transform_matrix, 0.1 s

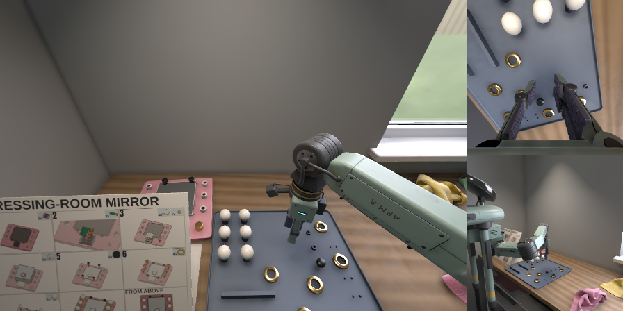R 543 -160 101, 1 1 -100, 95 -33 0, 33. Base. Camera 244 0 548, 83 0 -56, 0 -100 0
matrix: 0.326 0.945 0.005 0.543 0.945 -0.326 0.007 -0.160 0.008 0.003 -1.000 0.101; gripper: 0.033
base: 0.000 0.000 0.000

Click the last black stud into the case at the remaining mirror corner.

matrix: 0.317 0.948 -0.004 0.516 0.948 -0.317 -0.002 -0.209 -0.003 -0.003 -1.000 0.092
